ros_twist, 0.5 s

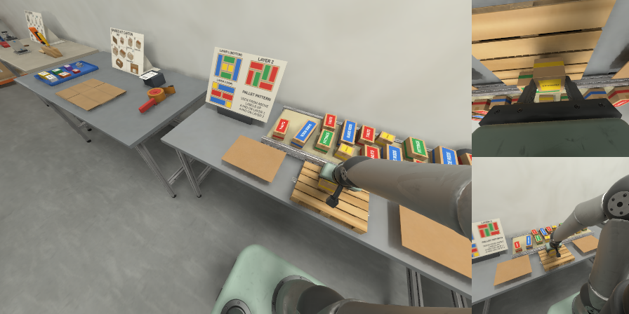R 438 37 47, 50 0 -86, 1 100 0, 54. Base. Camera -2 188 550, 55 32 -78, 50 -86 0

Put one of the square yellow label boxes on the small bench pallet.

twist: {linear: {x: 0.001, y: 0.000, z: -0.038}, angular: {x: 0.01, y: 0.02, z: 0.00}}
gripper: {position: 0.069}
cmd_vel: {linear: {x: 0.000, y: 0.000}, angular: {z: 0.000}}
